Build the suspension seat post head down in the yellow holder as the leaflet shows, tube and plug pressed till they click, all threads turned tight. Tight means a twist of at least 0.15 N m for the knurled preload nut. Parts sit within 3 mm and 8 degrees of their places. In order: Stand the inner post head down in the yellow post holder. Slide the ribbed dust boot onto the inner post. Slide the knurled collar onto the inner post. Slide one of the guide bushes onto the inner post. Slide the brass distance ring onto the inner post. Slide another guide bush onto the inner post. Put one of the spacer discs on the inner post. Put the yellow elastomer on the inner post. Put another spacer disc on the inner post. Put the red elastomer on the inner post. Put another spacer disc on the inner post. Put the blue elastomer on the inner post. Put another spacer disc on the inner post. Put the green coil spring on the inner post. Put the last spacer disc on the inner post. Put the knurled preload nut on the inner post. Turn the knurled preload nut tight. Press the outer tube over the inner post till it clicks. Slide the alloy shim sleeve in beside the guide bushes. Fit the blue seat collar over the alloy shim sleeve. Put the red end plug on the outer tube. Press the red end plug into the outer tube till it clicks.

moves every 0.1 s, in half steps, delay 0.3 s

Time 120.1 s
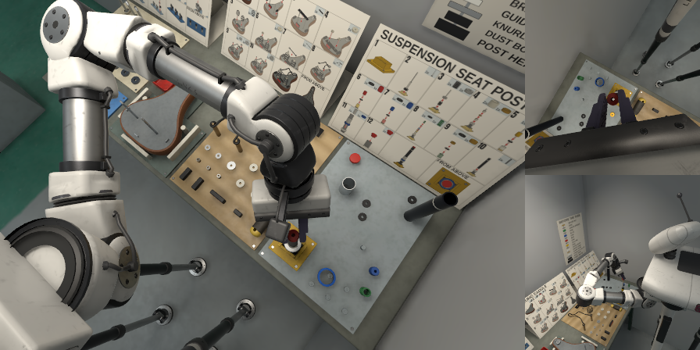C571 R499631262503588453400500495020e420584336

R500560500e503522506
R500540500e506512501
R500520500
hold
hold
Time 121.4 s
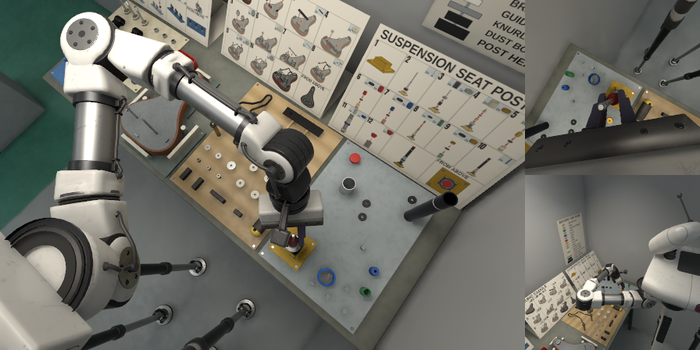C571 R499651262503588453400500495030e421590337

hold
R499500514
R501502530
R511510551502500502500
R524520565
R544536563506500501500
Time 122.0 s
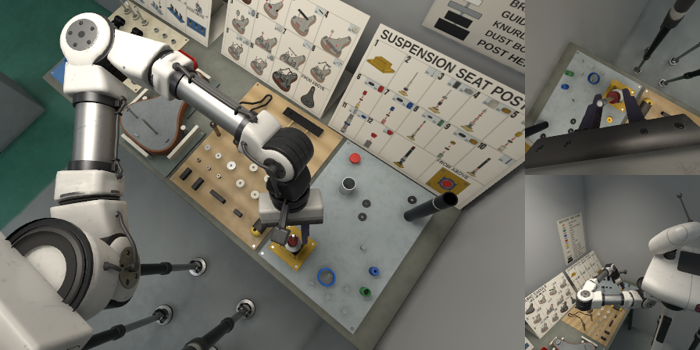C571 R499651265503588453400500495035e420591337

R564550551508498501500e551512503
R581562532512496500500
R589568520516492501500
R592568512518492501500
R593568510516494501500
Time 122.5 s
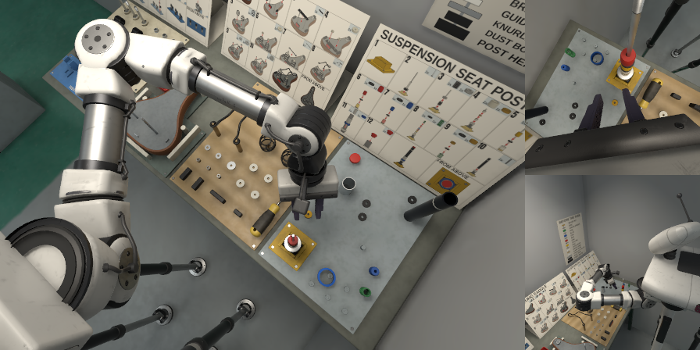C571 R512661278502591458400500494035e428595338

R594568505514500499500e598522480
R592568504510504498500e595526475
R584564501508504499500
R573558499506504499500
R552544497506504499500
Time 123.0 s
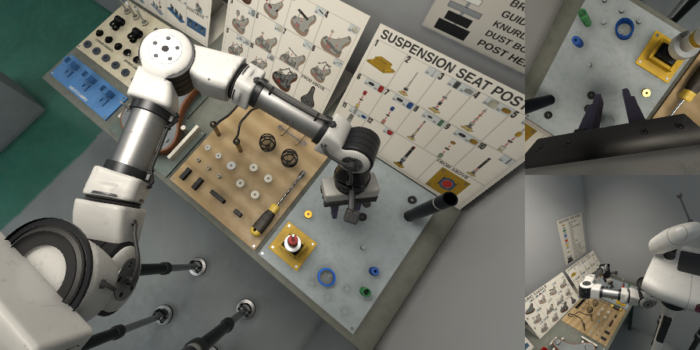C571 R535679281502595469400499492035e453600334

R532530496
R516514497
hold
hold
hold
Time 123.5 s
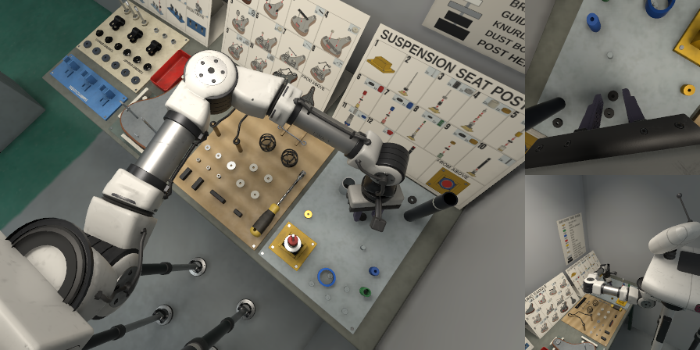C571 R546689281501596472400500494035e465607329

hold
R500514500
R498528500
R498536500
R500532500
R500522500
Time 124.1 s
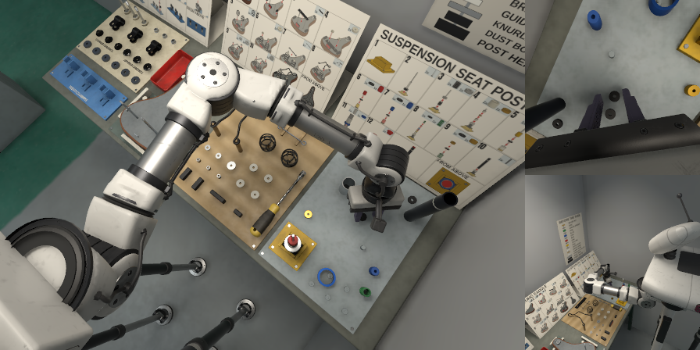C571 R546692281502596473400500494035e466608329

hold
hold
R500500502500500500465
hold
R500500500
hold
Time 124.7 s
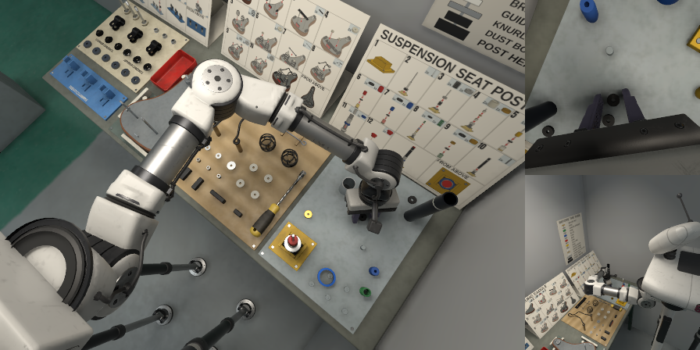C571 R546696281502596472400500494035e466611329

hold
hold
hold
hold
R500486500e502486500
R496470499e496476503
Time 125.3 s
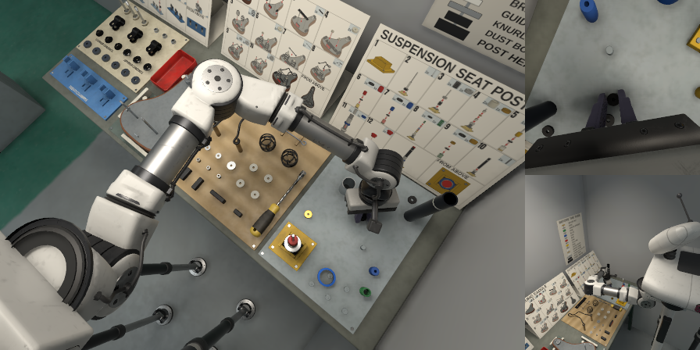C571 R546696281502596472400500494021e466611329

R482442493
R466424490
R454406492500498500500e455438518
R446398495e446434518
R443396500e442434515
R440396505e437438511
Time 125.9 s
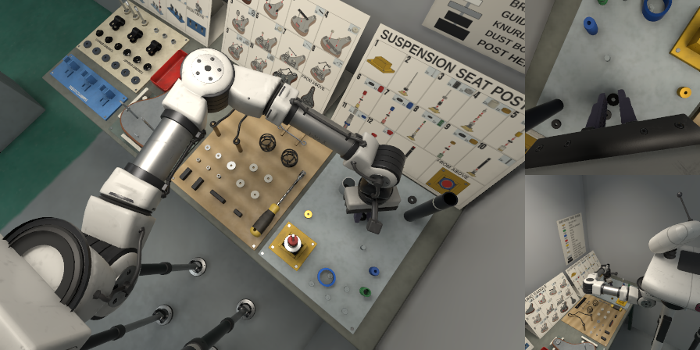C571 R542683279502596473400501494021e460601331

R434400508e432442508
R432402506498502502500e426448507
R426406497498504502500e427452503
R423410488e427454499
R420414476500502500500e430454494
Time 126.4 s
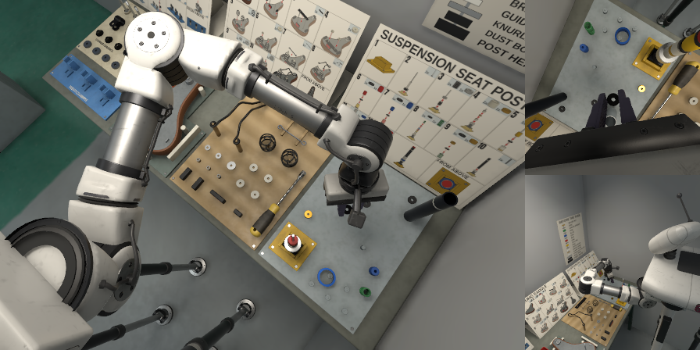C571 R526657280502596473400501493021e443585334

R423418465e438476497
R427426456e454500502
R437438455
R457456463
R473472472
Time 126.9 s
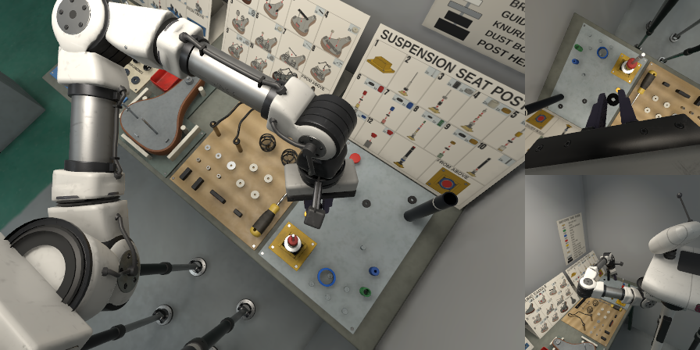C571 R507635275502596473400501495021e426577334

R487488484
hold
hold
hold
R502498487
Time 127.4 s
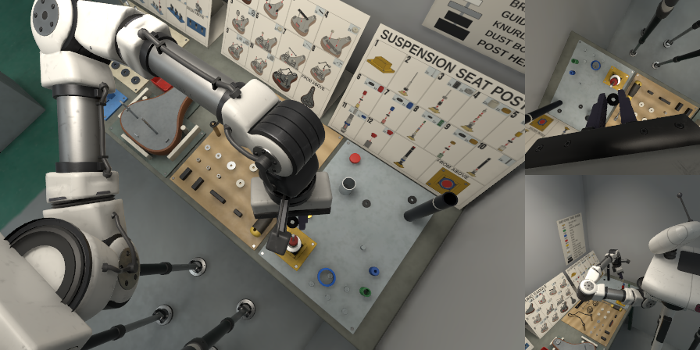C571 R499627268502596473400500495021e423575333

R502500477
R503500473
R504502477
R501502486
R501506494
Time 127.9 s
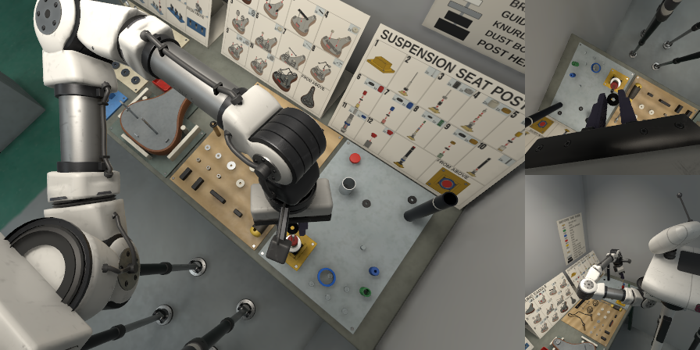C571 R499627264502596473400500495021e425574333

R500512500
R500520500
R500534500
R500552500
R500570500e505522507
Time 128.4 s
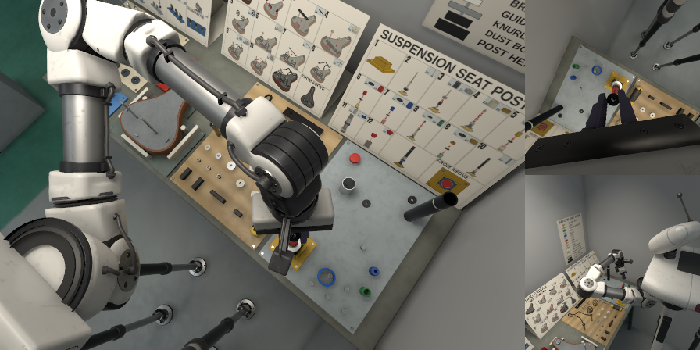C571 R499629262502596473400500495021e427575333

R500578500e511522504
R500564500
R500542500
R500522500
R500508500
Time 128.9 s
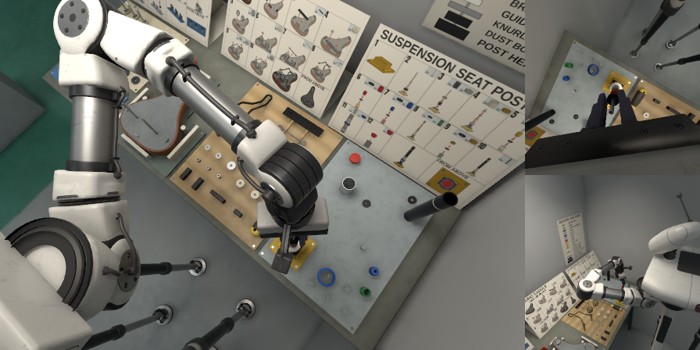C571 R499645262501596473400500495021e429580335

hold
hold
hold
R500500500500500500514
hold
hold
